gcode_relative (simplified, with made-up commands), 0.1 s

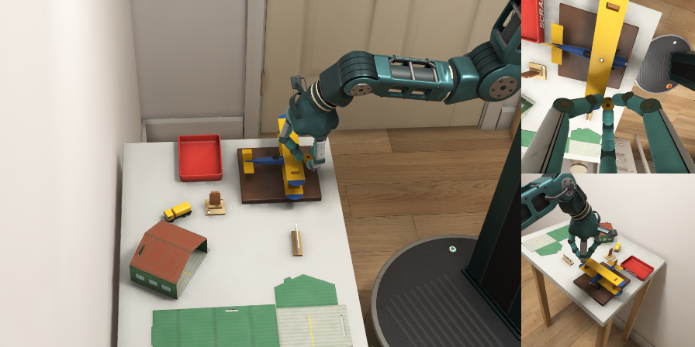R 469 -151 122, 0 -1 -100, -78 63 0, 15, tips 0 -16 152, 14 8 152, -14 8 152. Base. Camera 1143 824 1362, -34 -58 -74, -88 47 4

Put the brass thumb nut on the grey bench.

G91 G1 X0.5 Y20.4 Z-2.8 A0.0 B0.0 C0.0 S0.1
